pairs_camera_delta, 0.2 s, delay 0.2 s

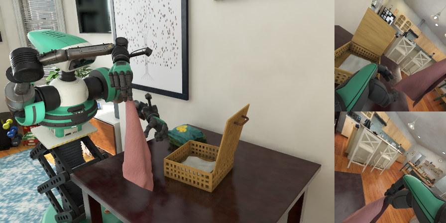R -134 -49 891, 9 100 1, 8 0 -100, 0, tips 17 40 125, 24 51 126, 6 46 125, -11 43 56, -22 42 51. L -64 106 1100, -38 55 -74, -92 -13 37, 36, tips 15 -21 124, 24 -72 125, 7 -72 125, -10 -40 66, -22 -39 60. Camera 1352, -3 -95 -32

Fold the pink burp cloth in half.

R: position x=+7 y=+1 z=-8 rotation rx=+1.1 ry=+2.3 rz=-2.5 grip=+1 thumb thumb_x=+0 thumb_y=+21 thumb_z=-8 index index_x=-3 index_y=-11 index_z=-4 middle middle_x=+0 middle_y=-8 middle_z=-4 ring ring_x=+0 ring_y=+0 ring_z=+0 little little_x=+1 little_y=-1 little_z=+1 | L: position x=-18 y=+7 z=-6 rotation rx=-2.4 ry=-3.0 rz=+4.1 grip=-1 thumb thumb_x=+0 thumb_y=+0 thumb_z=+0 index index_x=+1 index_y=+0 index_z=+1 ring ring_x=+0 ring_y=-1 ring_z=+0 little little_x=+0 little_y=+0 little_z=+0
